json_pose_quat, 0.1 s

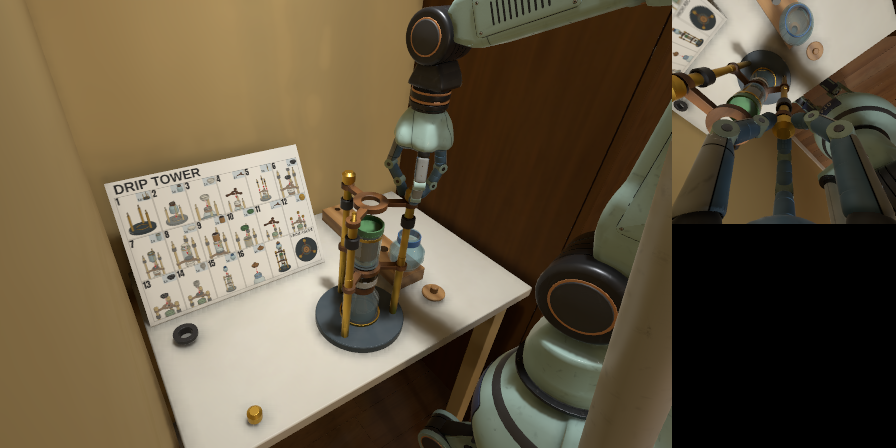R 263 -38 316, 0 0 -100, -100 -3 0, 20, tips 0 -18 146, 15 9 146, -16 10 146. Base. Camera 15 539 659, 48 -67 -56, -80 -60 4
{"arm": {"position": [0.263, -0.038, 0.316], "rotation": [0.002, -0.716, 0.698, -0.001], "gripper": 0.020, "thumb": [0.000, -0.018, 0.146], "index": [0.015, 0.009, 0.146], "middle": [-0.016, 0.010, 0.146]}, "base": [0.000, 0.000, 0.000]}

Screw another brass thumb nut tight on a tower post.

{"arm": {"position": [0.263, -0.038, 0.317], "rotation": [0.002, -0.734, 0.679, -0.001], "gripper": 0.006, "thumb": [0.000, -0.015, 0.144], "index": [0.011, 0.007, 0.144], "middle": [-0.012, 0.007, 0.144]}}
